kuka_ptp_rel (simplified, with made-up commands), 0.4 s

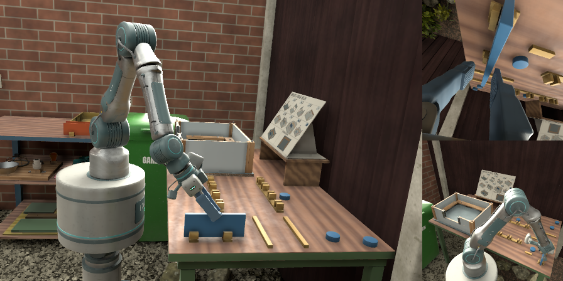R joints 51 27 124 79 34 -130, 462 -310 850, 62 11 -78, -17 99 0, 36. Torso joints 81. Base. Camera 459 -1329 1312, -2 97 -23, 100 4 7

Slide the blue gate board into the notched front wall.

PTP_REL {A1 0.27, A2 2.29, A3 -0.48, A4 2.99, A5 -0.01, A6 -3.84}
GRIP(19.8)
